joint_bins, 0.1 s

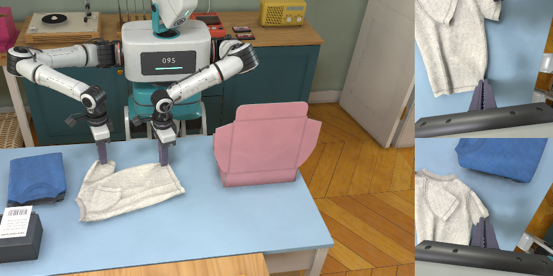R joints 115 57 -113 116 -78 83 -49, 403 -255 810, -1 0 -100, -97 -25 1, 3. L joints 113 1 -114 89 116 -69 3, 411 -47 787, -1 0 -100, -97 -26 1, 3. Torso joints 208. Base. Camera 1535 -118 1788, -77 15 -62, 16 99 4

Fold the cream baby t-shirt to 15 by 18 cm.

128 125 130 122 131 130 125 9 128 128 129 127 129 127 127 3 128 128 128 128
